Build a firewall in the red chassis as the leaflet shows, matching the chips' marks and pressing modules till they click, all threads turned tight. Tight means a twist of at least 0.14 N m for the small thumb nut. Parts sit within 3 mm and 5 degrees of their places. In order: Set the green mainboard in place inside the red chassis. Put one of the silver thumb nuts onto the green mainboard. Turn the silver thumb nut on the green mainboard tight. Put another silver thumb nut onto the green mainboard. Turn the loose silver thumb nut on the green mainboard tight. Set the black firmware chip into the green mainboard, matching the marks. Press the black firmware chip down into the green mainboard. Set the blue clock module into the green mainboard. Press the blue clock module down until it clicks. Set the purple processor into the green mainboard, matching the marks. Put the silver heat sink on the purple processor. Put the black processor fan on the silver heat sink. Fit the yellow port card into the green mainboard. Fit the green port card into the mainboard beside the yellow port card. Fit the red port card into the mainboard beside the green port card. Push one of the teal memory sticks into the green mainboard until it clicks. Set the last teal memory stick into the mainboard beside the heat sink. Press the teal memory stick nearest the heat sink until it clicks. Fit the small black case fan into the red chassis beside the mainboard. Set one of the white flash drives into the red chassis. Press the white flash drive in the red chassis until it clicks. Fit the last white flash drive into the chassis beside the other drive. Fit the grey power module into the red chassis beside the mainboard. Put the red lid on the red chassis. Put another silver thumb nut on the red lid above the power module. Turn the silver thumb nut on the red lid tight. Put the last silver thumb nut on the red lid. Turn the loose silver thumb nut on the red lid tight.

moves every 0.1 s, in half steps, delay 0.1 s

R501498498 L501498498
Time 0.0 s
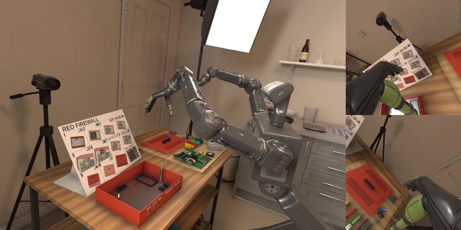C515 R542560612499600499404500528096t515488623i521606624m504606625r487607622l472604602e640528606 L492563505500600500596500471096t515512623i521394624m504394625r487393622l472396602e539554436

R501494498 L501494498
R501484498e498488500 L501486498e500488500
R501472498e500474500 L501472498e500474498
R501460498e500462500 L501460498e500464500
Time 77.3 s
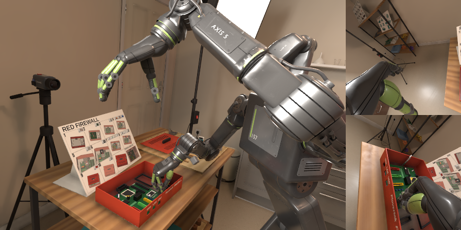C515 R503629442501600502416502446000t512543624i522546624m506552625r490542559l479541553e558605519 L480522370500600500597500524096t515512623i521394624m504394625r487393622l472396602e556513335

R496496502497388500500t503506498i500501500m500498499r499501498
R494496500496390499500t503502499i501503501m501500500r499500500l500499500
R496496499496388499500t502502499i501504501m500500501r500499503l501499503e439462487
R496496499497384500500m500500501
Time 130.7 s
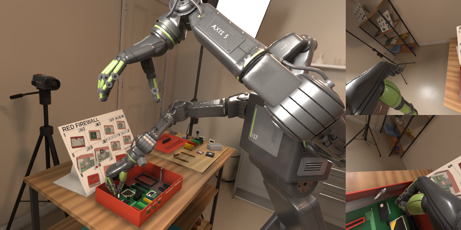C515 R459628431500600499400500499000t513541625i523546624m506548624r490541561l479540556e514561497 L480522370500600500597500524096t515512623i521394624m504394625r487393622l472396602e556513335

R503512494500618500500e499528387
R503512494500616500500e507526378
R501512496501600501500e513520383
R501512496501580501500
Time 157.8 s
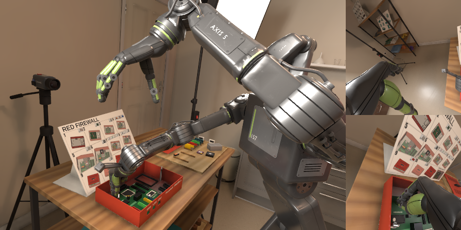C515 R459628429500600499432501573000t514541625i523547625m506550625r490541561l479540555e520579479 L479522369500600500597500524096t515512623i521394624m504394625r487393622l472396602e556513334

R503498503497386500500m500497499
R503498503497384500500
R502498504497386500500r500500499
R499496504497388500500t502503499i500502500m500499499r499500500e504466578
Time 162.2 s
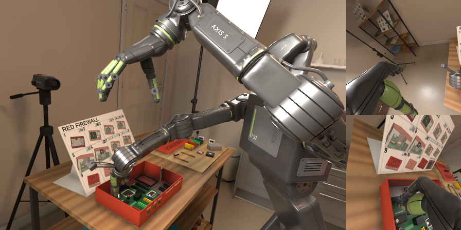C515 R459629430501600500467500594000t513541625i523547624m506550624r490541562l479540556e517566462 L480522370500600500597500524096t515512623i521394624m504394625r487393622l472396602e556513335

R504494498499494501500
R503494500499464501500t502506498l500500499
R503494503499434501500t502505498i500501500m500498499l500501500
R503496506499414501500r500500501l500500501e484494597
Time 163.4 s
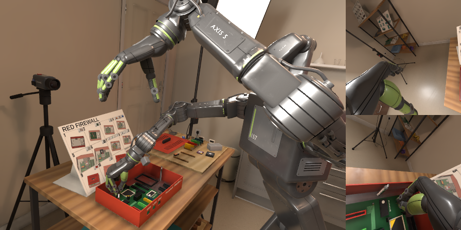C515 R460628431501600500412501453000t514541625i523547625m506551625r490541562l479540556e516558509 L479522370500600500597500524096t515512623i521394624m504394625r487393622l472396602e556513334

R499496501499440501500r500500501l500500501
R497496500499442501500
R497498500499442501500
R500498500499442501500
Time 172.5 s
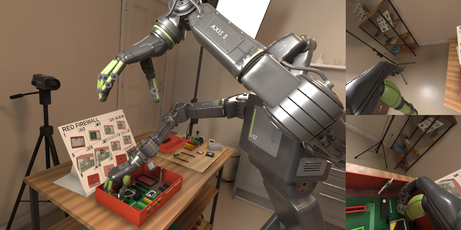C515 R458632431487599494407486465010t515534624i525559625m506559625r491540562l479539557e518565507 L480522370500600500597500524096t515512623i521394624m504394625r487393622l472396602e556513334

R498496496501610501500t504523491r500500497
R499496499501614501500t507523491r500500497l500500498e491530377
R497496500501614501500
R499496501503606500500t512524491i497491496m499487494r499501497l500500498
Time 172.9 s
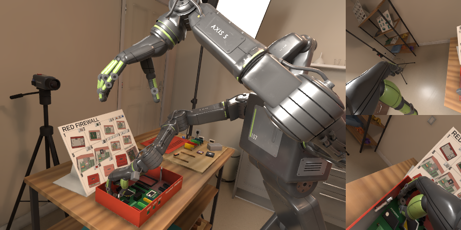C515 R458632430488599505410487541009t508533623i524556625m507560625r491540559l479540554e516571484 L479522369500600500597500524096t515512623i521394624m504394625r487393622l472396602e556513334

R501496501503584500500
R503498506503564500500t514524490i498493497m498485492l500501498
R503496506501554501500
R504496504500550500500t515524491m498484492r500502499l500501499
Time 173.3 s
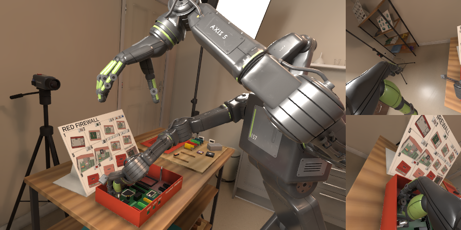C515 R458632430493599512448487584009t509534623i524555624m506561626r490541557l479541552e520572462 L479522369500600500597500524096t515512623i521394624m504394625r487393622l472396602e556513334

R504496504500534500500
Rt515523491i497489496m500486494
hold
hold
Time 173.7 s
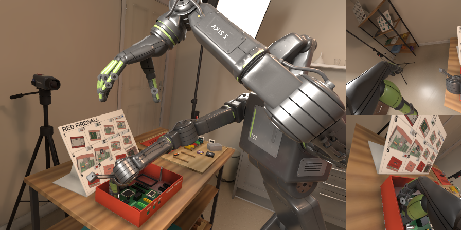C515 R459632430496599513465487593009t510535623i525557625m506559625r490543556l478541551e522570454 L480522369500600500597500524096t515512623i521394624m504394625r487393622l472396602e556513334

Rt515523491i496488495
hold
Rt509513496i497493497m500493496
Rt501501500i500499500m500499500
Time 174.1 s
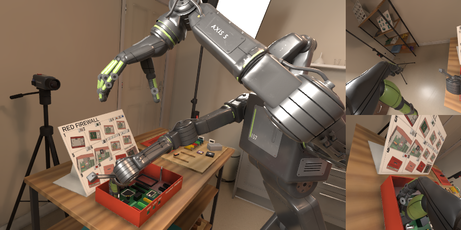C515 R459632430496599513465486593009t510534623i525557625m506559625r490543556l478541551e522570454 L480522369500600500597500524096t515512623i521394624m504394625r487393622l472396602e556513334

R502496504499490501500t500498500i500502500m500502500
R503496503499470501500t500496500i501504500m500504500e481506556
R503498503500452500500t502494500i500508500m500506500r500499502l500499501
R503498503500446500500t504494501i499508500m500506500r500499504l500499503
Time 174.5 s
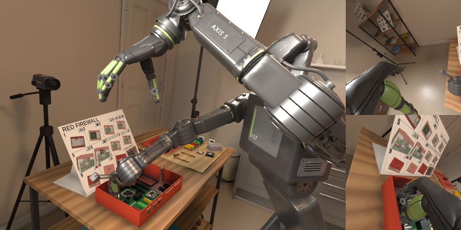C515 R458632430493599512451486586016t510531623i526560625m506562626r490543556l478541551e519571465 L480522369500600500597500524096t515512623i521394624m504394625r487393622l472396602e556512334

R503500503500438500500t504498501i498505500m500503500
R502498504499416499500t503500501r500499506l501499505e484492608
R503498506499398499500t502501500
R504498507497390500500m500499500r500499505l500500503e497474626
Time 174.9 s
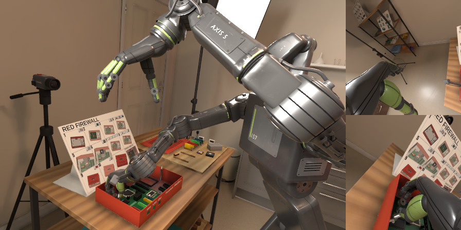C515 R458632430488599507413486547024t514527624i524566625m506567626r490541562l478540555e516570488 L479522369500600500597500524096t515512623i521394624m504394625r487393622l472396602e556513334

R504498504497406500500r500499503l500500502
R503496503499448501500r500500502l500500502
R501496499r500500501l501499502
hold
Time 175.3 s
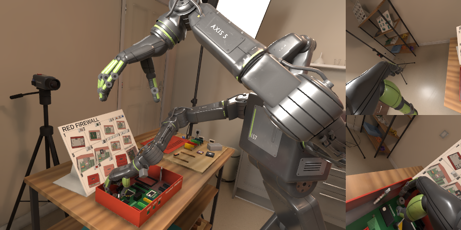C515 R458632431486599499401486496024t515527624i524566625m506566626r490540566l478540558e517567502 L480522370500600500597500524096t515512623i521394624m504394625r487393622l472396602e556513334

hold
hold
hold
R500498503
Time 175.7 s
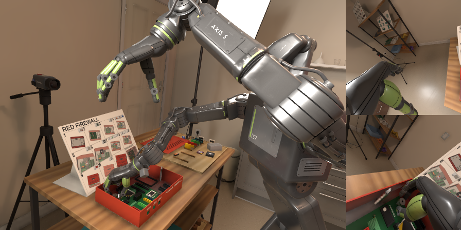C515 R458632430486599499401486496024t515527624i524566625m506566626r490540566l479539559e517567502 L479522370500600500597500524096t515512623i521394624m504394625r487393622l472396602e556513334

hold
hold
hold
Rt500504500i500495500m500494499
hold
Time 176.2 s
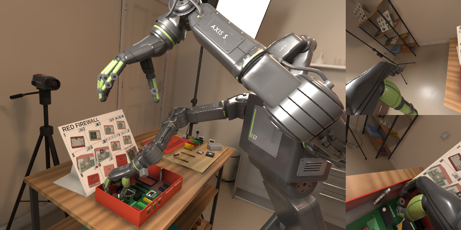C515 R458632430486599499401486496024t515528624i524566625m506566626r490540566l479539559e517567502 L479522370500600500597500524096t515512623i521394624m504394625r487393622l472396602e556513334

Ri500495500m500495500
Rt501499500i500495500m500496500
R500498500i500495500m500496500
Ri500495500m500495500
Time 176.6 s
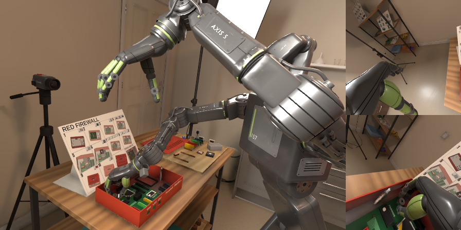C515 R458632431486599499401486496016t515529624i524560626m506559625r490540566l479539559e517567502 L480522370500600500597500524096t515512623i521394624m504394625r487393622l472396602e556513334

Ri500501500m500495500
Rt500503500i499498500m500499500
Rt501513497i499493498m500496498r500500498l500500499
Rt501517495i498491497m500495496r500500497l500500497
R503498500501516499500t502517495i498491497m500493496l501500497
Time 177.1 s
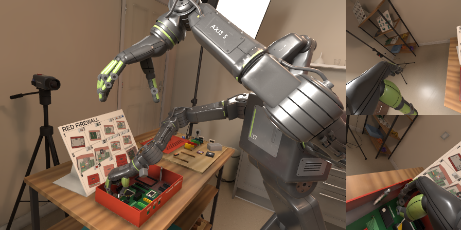C515 R458632430486599499401486496013t515529624i524558626m506556625r490540565l479539559e517567502 L479522370500600500597500524096t515512623i521394624m504394625r487393622l472396602e556513334

R503498497501558499500t502517495i498491496m500492496r500500497
R501498496500596500500i498490496r500500497l501501497e495522391
R501498496500610500500t505519494i498490496m499491496
R503496497503604500500t507522492i498490496m498488494r500500497
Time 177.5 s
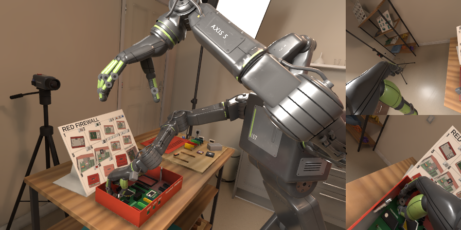C515 R458632430488599505411487543011t510530624i524556625m507557625r490540561l479540555e516571483 L480522370500600500597500524096t515512623i521394624m504394625r487393622l472396602e556512334

R504496498503582500500t511524491m498486492r500500497l500500498
R503496500501562501500t513523492l500500498
R503496500501554501500t515522492i497491496r500501498
R501494499501548501500t516521493i497489496m500488494l500501499
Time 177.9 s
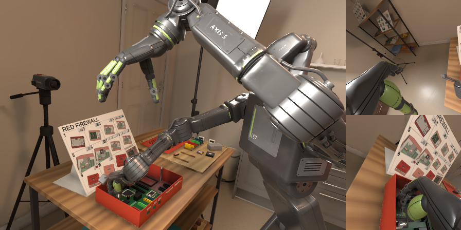C515 R458633430494599512448487585007t507534622i524556625m505555624r491540558l479540553e520572462 L479522370500600500597500524096t515512623i521394624m504394625r487393622l472396602e556512334

R501494499500530500500
R501494499499512501500t518521493i497487495r499501499l500501499
hold
hold
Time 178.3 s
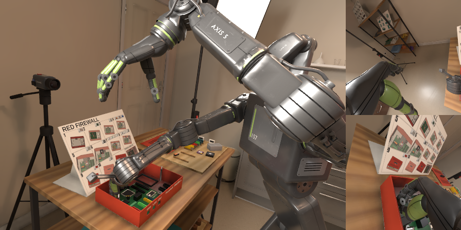C515 R458632430496599513465486593008t510533623i525556625m504557625r490541557l479541552e522570454 L479522369500600500597500524096t515512623i521394624m504394625r487393622l472396602e556512334

Rt511517495i497490496m501490495r500501499
R501496501501496501500t503506499i499497499m500497499r501500500
R501496501500478500500t499499500i500501500m500501500
R501496501500458500500t500497500i500503500m499503500r500499501e477508572
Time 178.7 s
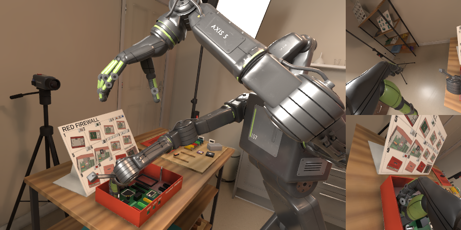C515 R459632430495599513462486591010t510532623i525557626m505558626r490542557l479541551e521571458 L480522369500600500597500524096t515512623i521394624m504394625r487393622l472396602e556512334

R503498503499450501500t500495500i500505500m499504500
R503498503499446501500t503494500i500509499m500508499r499500503l500500503
R502498504499428499500t504496501i499507500m501508500r500499504l500499503
R502498504499404499500t504500501m502504500l500498506e486488618
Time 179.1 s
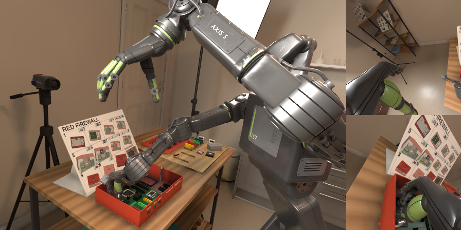C515 R458632430490599510429486569022t511527623i525564625m504564625r490541559l479541553e517572477 L479522369500600500597500524096t515512623i521394624m504394625r487393622l472396602e556513334

R503498506500392500500i499501500r500499505
R506498505499392499500r500500504l500499504e503472620
R504496504497424500500t501501500e504478578
R503496503497468500500r500500502l501500502
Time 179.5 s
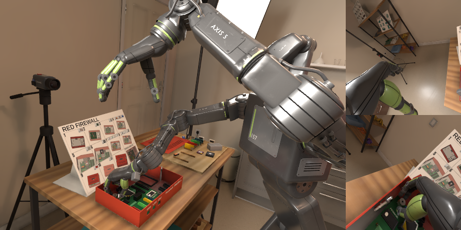C515 R458632431487599501401487502024t514528624i524566625m506566625r490540564l478539558e516567501 L480522370500600500597500524096t515512623i521394624m504394625r487393622l472396602e556513334

R501498499
R499498499500500500500
R500498500
Rt500503500i499498500m500496500
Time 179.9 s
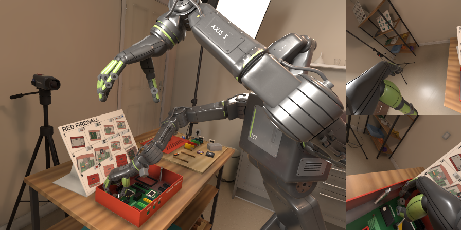C515 R458632430487599499401487495024t515528624i524566625m506566625r490540566l479539560e517567502 L479522369500600500597500524096t515512623i521394624m504394625r487393622l472396602e556513334

Rt500505500i499496500m500495500
Rm500495500
Rt500499500i500496500m500495500
Rt500499500i500496501m500495500
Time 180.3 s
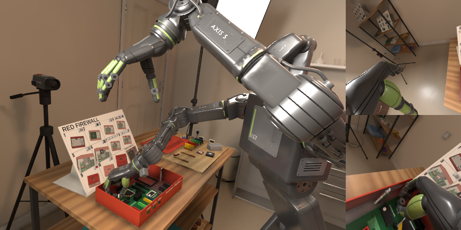C515 R458632430487599499401487495017t515530625i523563625m506561625r490540566l479539560e517567502 L480522370500600500597500524096t515512623i521394624m504394625r487393622l472396602e556513334

Rm500495500
Ri500495500m500499500
Ri500493499
Rt500505499i500497499m500497499
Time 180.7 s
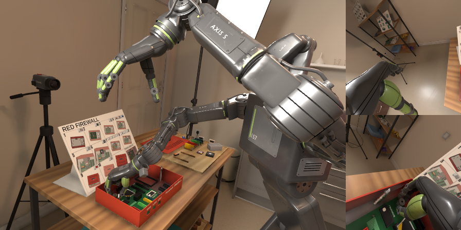C515 R458632430486599499401486495015t515528625i524559626m506559626r490540566l479539560e517567502 L479522370500600500597500524096t515512623i521394624m504394625r487393622l472396602e556513334

Rt501514497i499494498m500492497r500501498l500500498
R503498500500504500500t501515495i498494497m500492496r500500497l500500497
R503498500500538500500t502515495i498492497m500492496
R501498499501582501500t502517495i498491497m500491496r500500497l501500497
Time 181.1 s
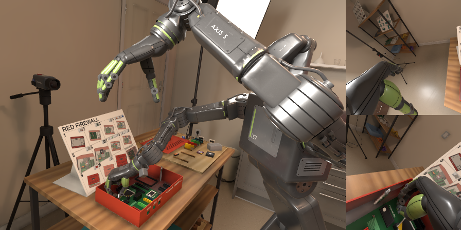C515 R458632430487599500401487507012t514531624i524558626m506557625r490540563l479539557e516568499 L480522370500600500597500524096t515512623i521394624m504394625r487393622l472396602e556513334

R500496497501606501500t504520494i498489496m499491496r500500497e497526374
R500496497501612501500t506523493m499489495l501501498
R501496499501594501500t509525491i498490496m499487493r500500497l500500498
R503496500501570501500t512526491m499486493l500500498
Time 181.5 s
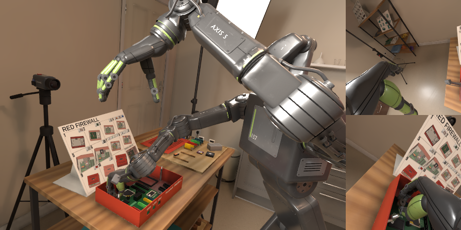C515 R458632430491599510432486572009t507532623i524555625m506558626r491540560l479540555e517572473 L479522369500600500597500524096t515512623i521394624m504394625r487393622l472396602e556513334

R504496501501558501500t514524491m499485492r500501497l500500498
R503494500501554501500t517524491i497491496l500501498
R501494499499540501500i497489495r499501498
R501494499499520501500
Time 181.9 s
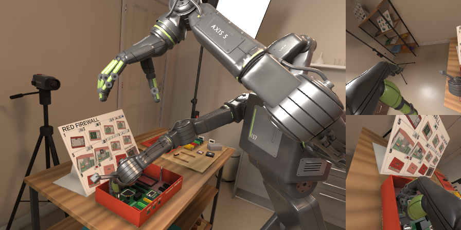C515 R459633431495599513464486592007t507535623i525557625m507556625r491541557l479540552e522571456 L480522370500600500597500524096t515512623i521394624m504394625r487393622l472396602e556513334

Rt518522491i496486494r499501499l500501499
hold
Rt519522492i496485494r500502499l500501499
Rt510511497i499492497m499494497r500501500
R498494496499498501500t500501500i501500500m500501500r500499500l500499501
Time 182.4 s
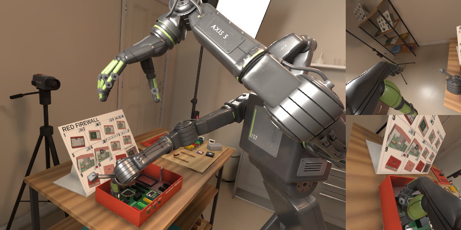C515 R459633431496599513466486593006t508535623i524558625m507554624r490542556l478541551e522571454 L480522370500600500597500524096t515512623i521394624m504394625r487393622l472396602e556513335

R496494496499486501500t499498500i501502500m500503500l500499501
R497494497499466501500t500496500i500504500m500504500e479504557
R499494499499450501500t504493501i500507500m500509500r500499502l501500502
R501496501500446500500t507492501i499507500m500509500r500499506l500500503
